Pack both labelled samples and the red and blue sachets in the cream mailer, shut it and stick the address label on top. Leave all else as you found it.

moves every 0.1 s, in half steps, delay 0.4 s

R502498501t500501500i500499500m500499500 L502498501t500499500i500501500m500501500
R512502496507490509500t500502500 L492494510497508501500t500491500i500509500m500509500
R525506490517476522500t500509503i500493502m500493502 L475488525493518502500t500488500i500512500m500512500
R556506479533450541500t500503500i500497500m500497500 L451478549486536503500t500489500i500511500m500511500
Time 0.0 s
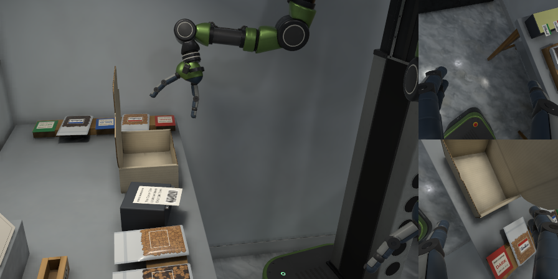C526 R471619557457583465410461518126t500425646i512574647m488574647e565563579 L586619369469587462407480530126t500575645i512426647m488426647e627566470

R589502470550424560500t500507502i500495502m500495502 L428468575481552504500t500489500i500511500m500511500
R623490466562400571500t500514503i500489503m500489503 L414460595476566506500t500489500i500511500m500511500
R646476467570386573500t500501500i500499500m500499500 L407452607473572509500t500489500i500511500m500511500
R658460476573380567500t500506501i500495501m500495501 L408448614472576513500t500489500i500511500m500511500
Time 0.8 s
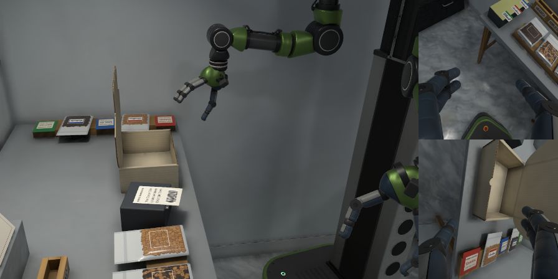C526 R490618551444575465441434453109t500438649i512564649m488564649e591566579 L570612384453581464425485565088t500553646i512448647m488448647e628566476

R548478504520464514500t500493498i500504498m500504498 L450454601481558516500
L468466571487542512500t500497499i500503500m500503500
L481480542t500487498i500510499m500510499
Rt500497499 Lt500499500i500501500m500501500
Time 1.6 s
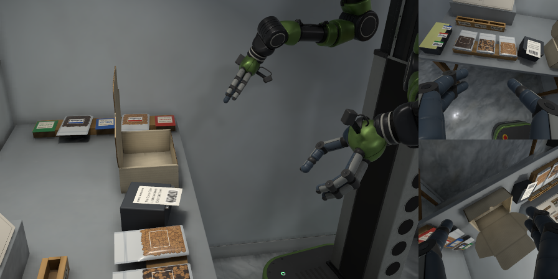C526 R516609550448574458507454411121t500431646i512569647m488569647e623558596 L552598414426566486479498598058t500538645i512462646m488462646e631566484

hold
B503498499
B510494497
B520488494
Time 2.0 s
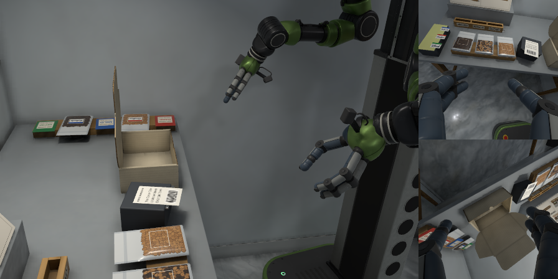C526 R516609550448574458507454411122t500430646i512569647m488569647e623558596 L552598414426565486480498598065t500541645i512460647m488460647e631566484

B529482492
B538476489
B546472487
B552468485
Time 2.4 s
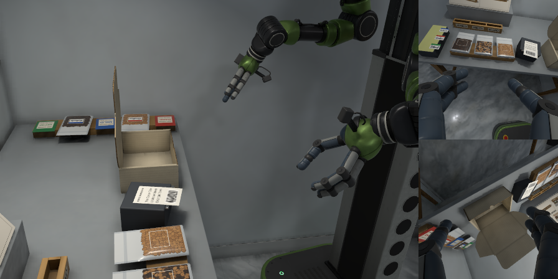C526 R514608551447574458506454411122t500430646i512569647m488569647e622558597 L549598415425565487481498598065t500541645i512459647m488459647e629566484

B556465484
B558464483
B558464482
B557465483
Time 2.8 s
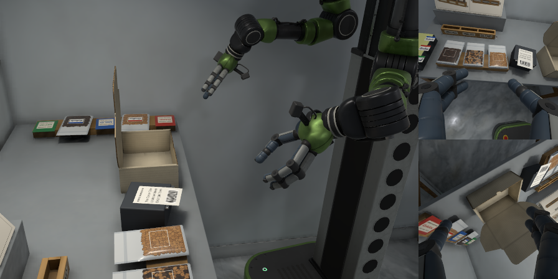C526 R494609559446574460503454411122t500430646i512569647m488569647e606558600 L525598422425565489484498599065t500541645i512459647m488459647e611566487

B554466484
B550469486
B543473487
B535479489
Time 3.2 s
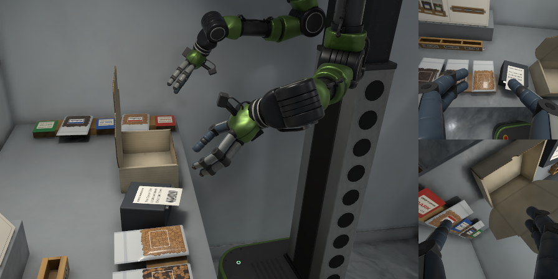C526 R468609571444574463499454411122t500430646i512569647m488569647e582558607 L492598433425565493489498599065t500541645i512459647m488459647e581566494

B526484492
B516490496
hold
hold
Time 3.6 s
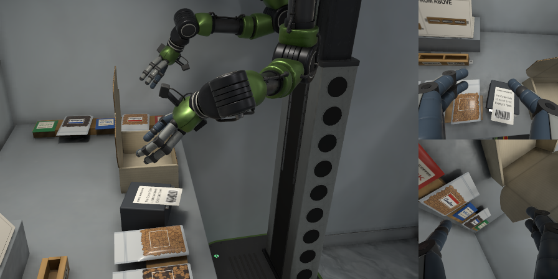C526 R446609582443574465495454411122t500430646i512569647m488569647e561558613 L464598443425566496493498600065t500541645i512459647m488459647e555566501

B500500500
R502504499 L502506499
R496520501e496520499 L496520501e499518498
R493540503e498536500 L495538503e500536500
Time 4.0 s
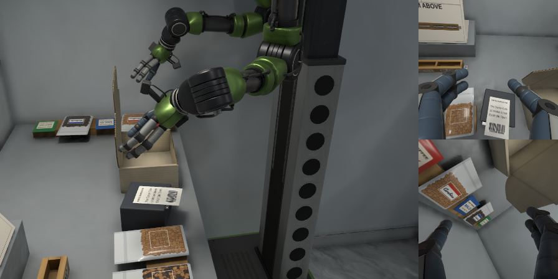C526 R440609586442574465494454411122t500430646i512569647m488569647e554557616 L457598446424565497494498600065t500541645i512459647m488459647e546566504

R498556501e500552500 L497556503e500552500
R502564500e500558500 L501564502e500558500
R504562499e500560500 L504562501e500560500
R504552501e500560500 L504552499e500560500
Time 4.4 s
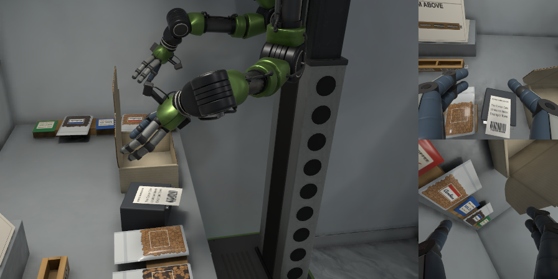C526 R441610585442574466494454411122t500430646i512569647m488569647e554558616 L458599446424565497494498600065t500541645i512459647m488459647e546566504

R502532500e500544500 Le500544500
L500516500
hold
hold
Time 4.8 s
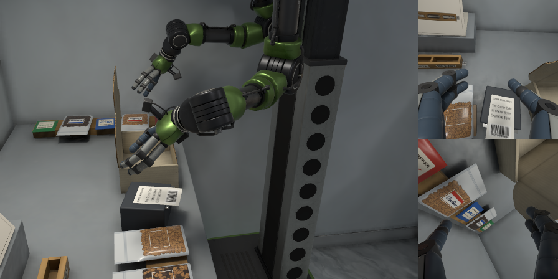C526 R440620585442574465494454411122t500430646i512569647m488569647e553566616 L457609446424565497494498600065t500541645i512459647m488459647e546574504

hold
hold
R497498497506488499500 L484504496501502494500
R491496494513474497500 L470506495503504488500
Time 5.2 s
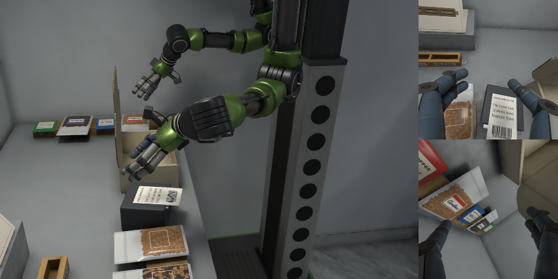C526 R440622585442574465494454411122t500430646i512569647m488569647e553572616 L457612446424565497494498600065t500541645i512459647m488459647e546579504

R486494489524454495500 L480496514502504490500
R483494486534436494500 L504484536499504498500
R485496486541424491500 L529472550494500507500
R486498490545420490500 L540470548493498513500
R491502494546418488500 L535476535
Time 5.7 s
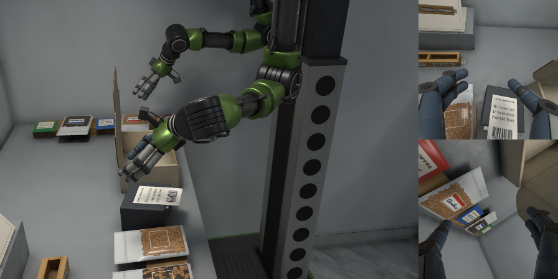C526 R440622585445576464500457410122t500430646i512569647m488569647e553572616 L455613446426568498495497600065t500541645i512459647m488459647e545580502

R491504496548416489500
R490508498548414487500
R490512498550412487500 L502498500
R490512500550412487500
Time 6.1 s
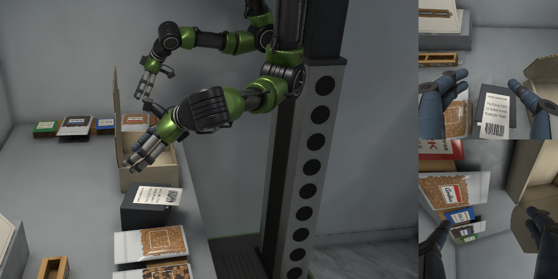C526 R438622582463586463534476409122t500430646i512569647m488569647e547574614 L458609452425566497495500600065t500541645i512459647m488459647e548579506

R489514502550412487500
R487514501550412489500
R485516501550410489500
R482518498549410491500
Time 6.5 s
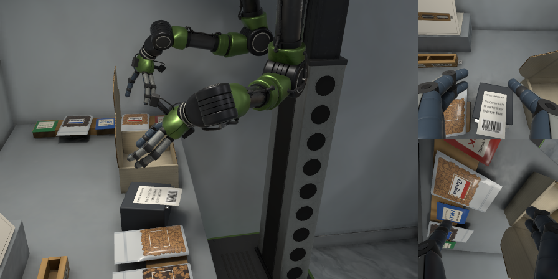C526 R437624582484596475571493430122t500430646i512569647m488569647e540577612 L459608453424564496495500600065t500541645i512459647m488459647e550578510

R479518493547412493500
R480516491541424493500
R481512492532438495500
R489508493521460499500
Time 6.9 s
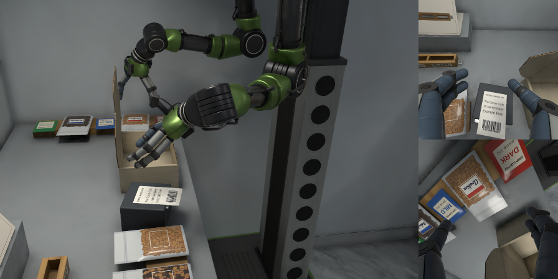C526 R435626583497600497595502469122t500430646i512569647m488569647e534578610 L459608453424564496495500600065t500541645i512459647m488459647e550578510

hold
hold
hold
hold
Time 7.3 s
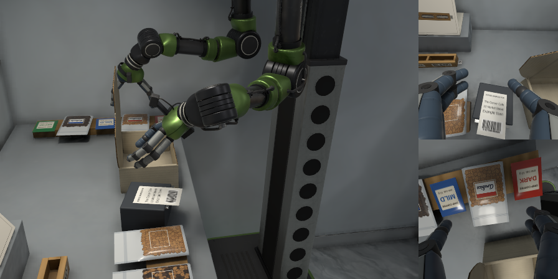C526 R432629582498598518600500509122t500430646i512569647m488569647e529579609 L459608453424564496495500600065t500541645i512459647m488459647e550578510

hold
hold
hold
R503498503 L504498501
hold
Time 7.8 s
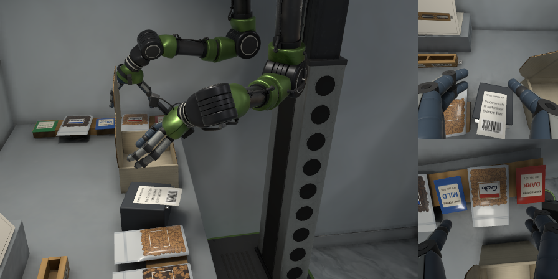C526 R431629581497598521599500515122t500430646i512569647m488569647e528579609 L459608453424564496495500600065t500541645i512459647m488459647e550578510

hold
hold
R502498500
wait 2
R506534493500506500500
R508570485500510500500
R511594480500512500500
R509596480500512500500
R508582483
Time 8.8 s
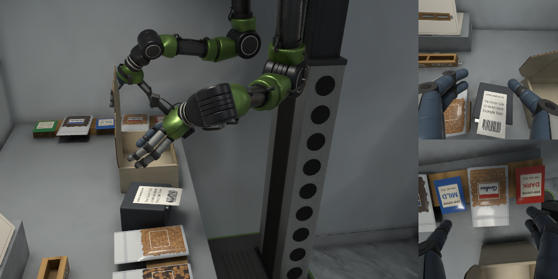C526 R431629582497598521599500515122t500430646i512569647m488569647e529579609 L460608453424564496495500600065t500541645i512459647m488459647e550578510

R505570489
R504558493
R503550497
R502536499
